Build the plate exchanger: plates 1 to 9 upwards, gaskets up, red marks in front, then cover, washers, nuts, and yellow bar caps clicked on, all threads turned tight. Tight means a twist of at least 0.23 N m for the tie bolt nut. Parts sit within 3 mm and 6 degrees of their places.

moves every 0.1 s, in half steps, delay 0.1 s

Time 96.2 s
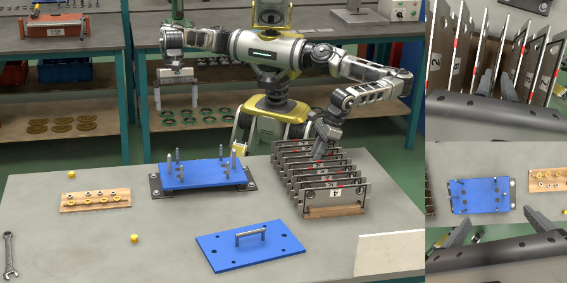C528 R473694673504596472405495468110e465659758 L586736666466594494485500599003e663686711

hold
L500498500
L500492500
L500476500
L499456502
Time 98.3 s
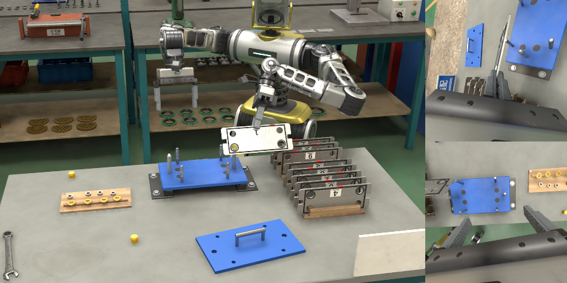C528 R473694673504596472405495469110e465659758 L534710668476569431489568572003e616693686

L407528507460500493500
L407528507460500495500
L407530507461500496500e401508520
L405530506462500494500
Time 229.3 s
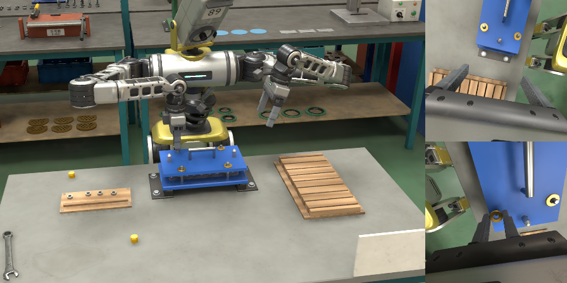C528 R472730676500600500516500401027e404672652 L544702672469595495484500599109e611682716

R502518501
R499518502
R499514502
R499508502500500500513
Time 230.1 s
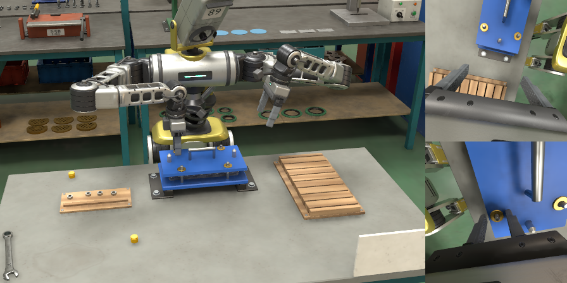C528 R472735676500600500516500401040e404675651 L544702672469595495484500599109e611682716

R501492498
R497482497
R491468495500496500500
R477460486500490500500
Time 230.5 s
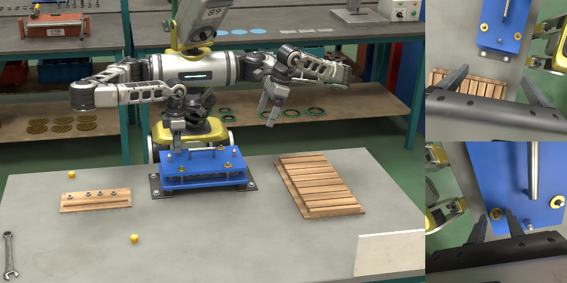C528 R472732675500600500517500401040e404674652 L544702672469595495484500599109e611682716

R462460475500486500500
R445470463500484500500
R430484451500482500500
R422502449500482500486
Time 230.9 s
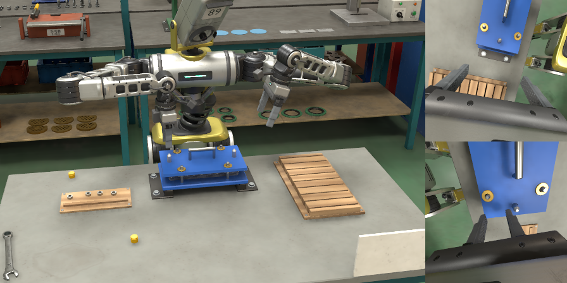C528 R460725668500600500529500404040e388672660 L544702672469595495484500599109e611682716

R420520448499482502500
R424536449499482502500
R426548450500482500500
R428554451500484500500
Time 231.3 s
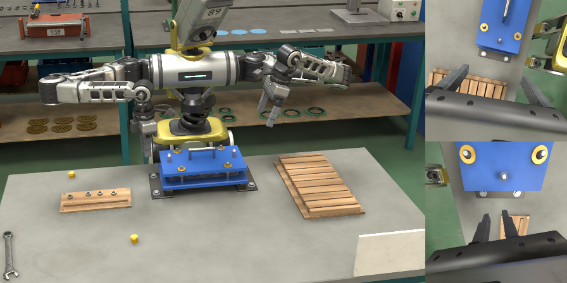C528 R444731657500600500541500409026e373679673 L544702672469595495484500599109e611682716

R428556451499484502500e463516549
R431556454499482502500
R433556454498482499500
R440554459498482499500
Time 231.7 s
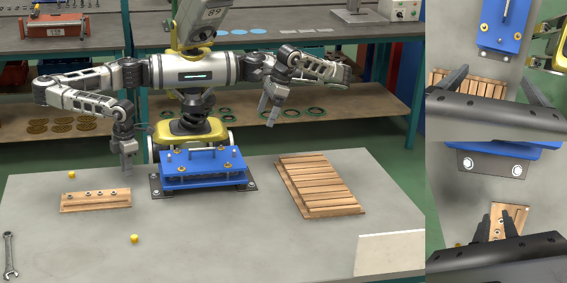C528 R431742648500600500551501414026e368681680 L544702672469595495484500599109e611682716

R452550467499482502500
R469544479499484502500
R485536489500486500500
R493526496
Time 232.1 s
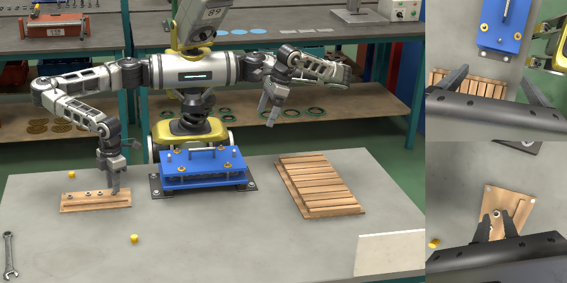C528 R422752642500600500561500420026e365684684 L544702672469595495484500599109e611682716

R498516499500496500500
R500508500
hold
hold
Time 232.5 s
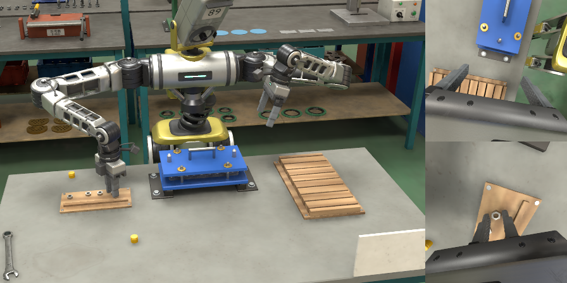C528 R421755642500600500563500422026e365685684 L544702672469595495484500599109e611682716

hold
R503500503500532500500
R507500504500556500500
R505500504500544500500
R501500503500516500474
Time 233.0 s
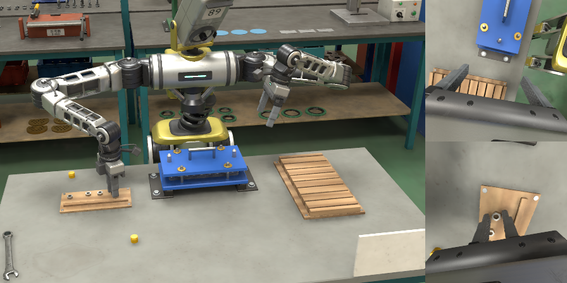C528 R422755642500600500542500409026e365686684 L544702672469595495484500599109e611682715

hold
hold
hold
R501498498
R501494498
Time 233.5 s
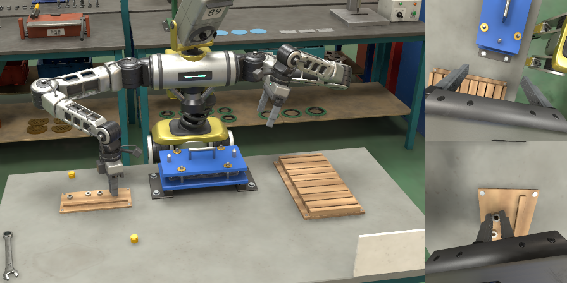C528 R422755642500600500540500408016e365686684 L544702672469595495484500599109e611682715

R502486501
R513472506500502500500
R525460513500504500500
R544448519499504502500e511482478 Le501500498
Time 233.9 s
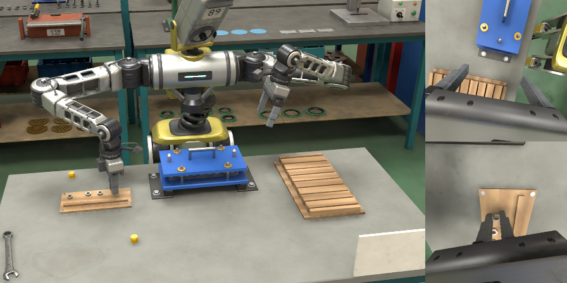C528 R424751643500600500539500408016e365685684 L544702672469595495484500599109e611682715

R561438527500506500500e520478466
R571434532500508500500
R578434537500508500500
R584436539500506500500
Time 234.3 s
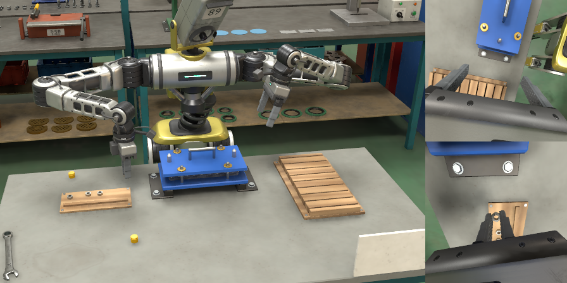C528 R437738649499600499534500406016e371680675 L544702672469595495484500599109e611682715

R587438537500506500500
R589444538503506499500e570466437
R590454540503506499500e579460440
R595468544500508500500
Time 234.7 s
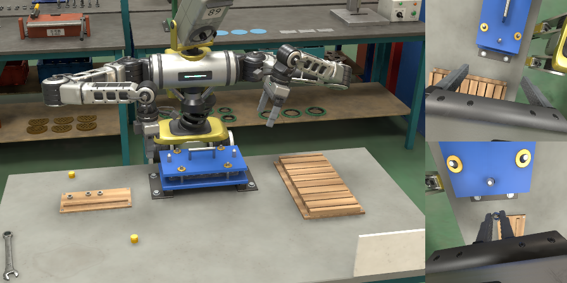C528 R453726656499600499531500405016e382675664 L544702672469595495484500599109e611682715

R599480544500508500500
R603490545501508498500
R603494545501506498500
R602498547501506498500
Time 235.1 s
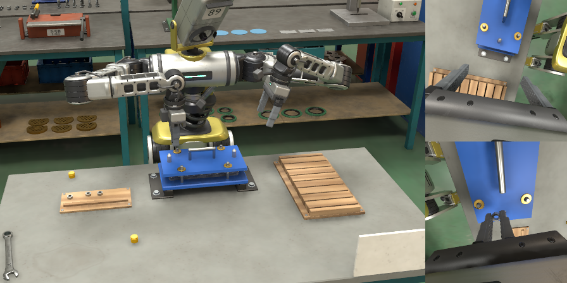C528 R474721666499600500525500403016e404669652 L544702672469595495484500599109e611682715

R602502547501508498500
R599510546501508498500e616490492
R594518542500506500500e609494501
R577524534500504500500e589504504
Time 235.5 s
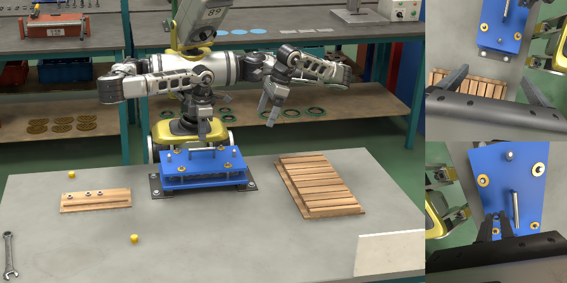C528 R498722677499600500519500402016e435666648 L544702672469595495484500599109e611682715

R557528525499504497500e563510506
R533526515
R516518508
R506508502
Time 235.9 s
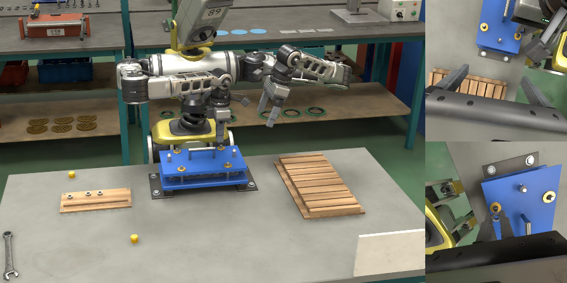C528 R508727682500600499517499401016e444668649 L544702672469595495484500599109e611682715

hold
hold
R500506500
R500512500
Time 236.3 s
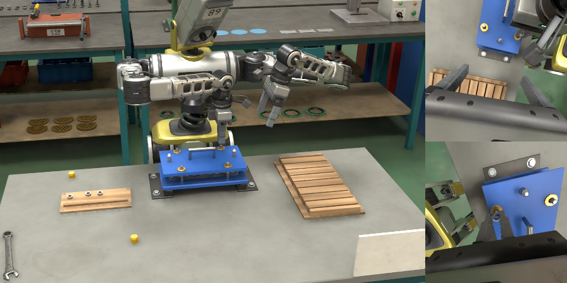C528 R509728682500600499517499401016e445668649 L544702672469595495484500599109e611682715

R500516500
R500518500
R500516500
R500512500
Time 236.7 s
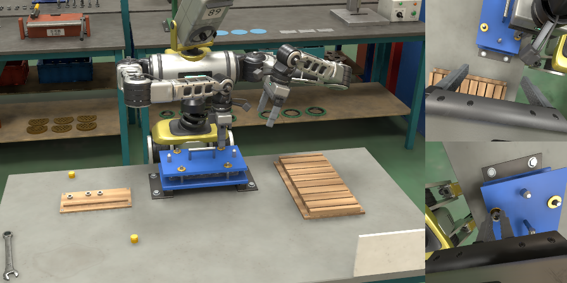C528 R509732682500600499517499401016e445671649 L544702672469595495484500599109e611682715

hold
R497502501500500500510
hold
R500502500
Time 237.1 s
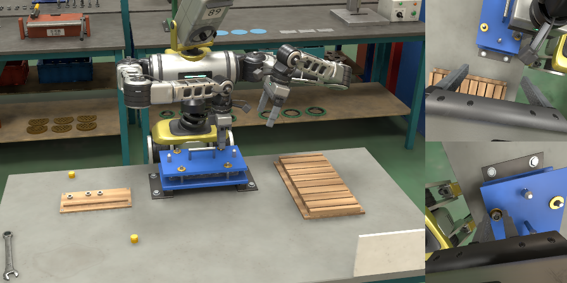C528 R509733682500600499517499401026e445671649 L544702672469595495484500599109e611682715

hold
R500498500
R500494500
R498486499
R491472495500498500500
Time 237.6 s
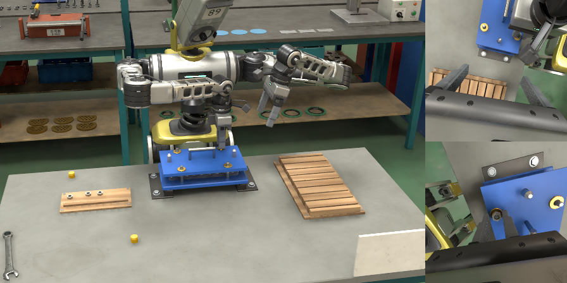C528 R509732682500600499517499401026e445670649 L544702672469595495484500599109e611682715

R482460492500494500500
R461458485502490501500
R440462478502486501500
R420472467500486500500
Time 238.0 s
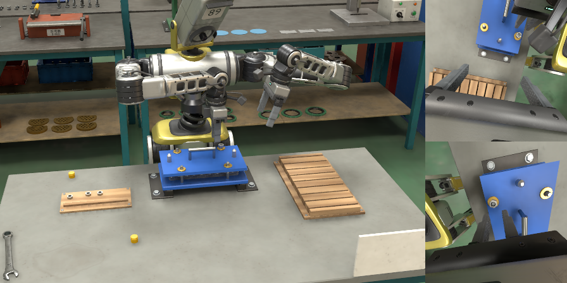C528 R501723678500600500524500403026e435667648 L544702672469595495484500599109e611682715

R405484462500486500500
R398494460499486502500e380502511
R398500460499486502500
R398504460499486502500
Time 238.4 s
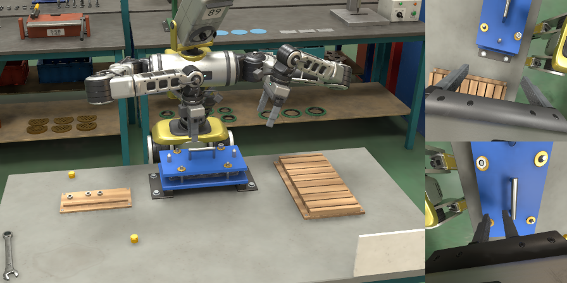C528 R480721670500600499534499406026e411668650 L544702672469595495484500599109e611682715

R398508460500486500500
R398512460500486500500
R400520458499486502500
R402530459499486502500
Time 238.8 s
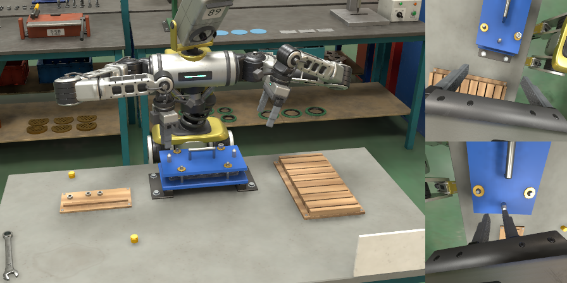C528 R461723662501600500542499409026e392672658 L544702672469595495484500599109e611682715

R403540461499486502500
R406546465499486502500
R409550463500484500500
R410552461500484500500e447516571
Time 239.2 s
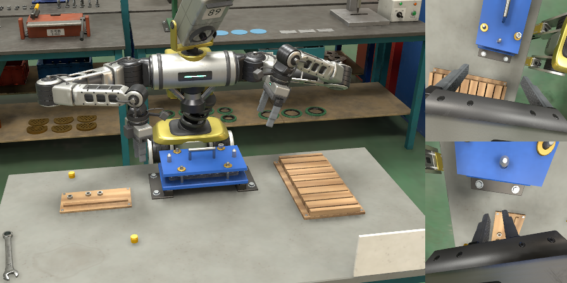C528 R441732654500600500552500414026e373679673 L544702672469595495484500599109e611682715

R409554463499486502500e458510564
R411552464499486502500e468508557
R415552465500486500500
R428550470500486500500
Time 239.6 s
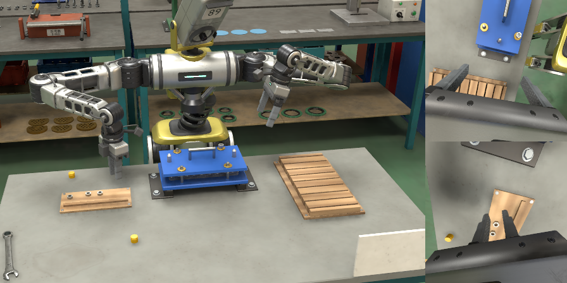C528 R419745645500600500561500421026e362683689 L544702672469595495484500599109e611682715

R444548477499486502500
R466540487497486501500
R483532494498490499500
R494522498
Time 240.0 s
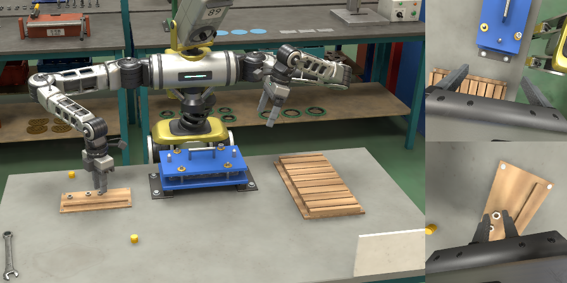C528 R411754642500600500568500427026e361684692 L544702672469595495484500599109e611682715

R501512498
R503506499
hold
R500500500
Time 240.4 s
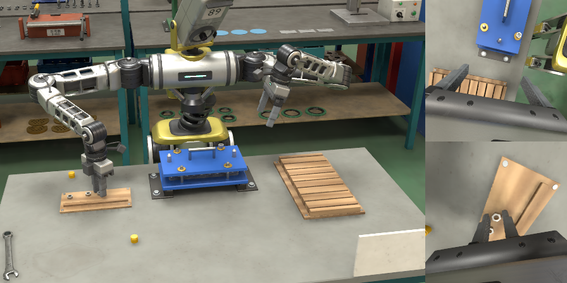C528 R411755642500600500569500427026e361684692 L544702672469595495484500599109e611682715

hold
R500498500500500500474
hold
hold
hold
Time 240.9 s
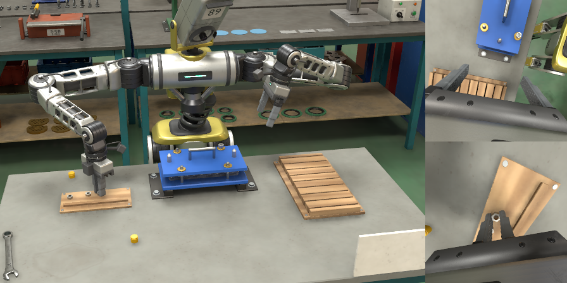C528 R411755642500600500569500427016e361684692 L544702672469595495484500599109e611682715

hold
R500494500
R502488501
R511476506
R523464514500504500500
R541456522502508501500
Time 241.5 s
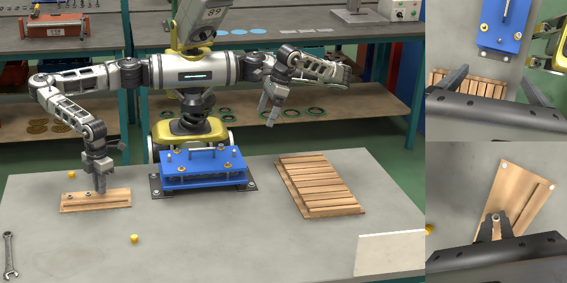C528 R412752643500600499568499427016e361684692 L544702672469595495484500599109e611682715

R559450532502510501500
R571448539500510500500
R578448543500510500500
R582450546502510501500e530482447 Le502500501
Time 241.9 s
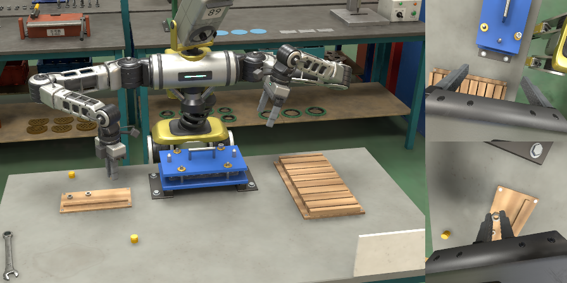C528 R423742649500600499564500423016e363683688 L544702672469595495484500599109e611682715

R583450547502510501500
R583450547501510498500
R584452545501510498500
R586458546501510498500
